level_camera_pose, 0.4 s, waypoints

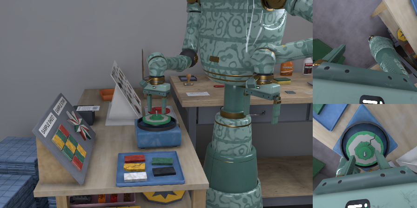R -4 475 1472, -1 100 -1, -88 -1 47, 58. L 359 402 1161, 0 100 0, -58 0 81, 110. Base. Camera 622, 0 29 96, 100 1 0
R499619618499600499412499547058 L590600540500600500442500581110 B500500500

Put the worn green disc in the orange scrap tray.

R499625618499600499412499547058
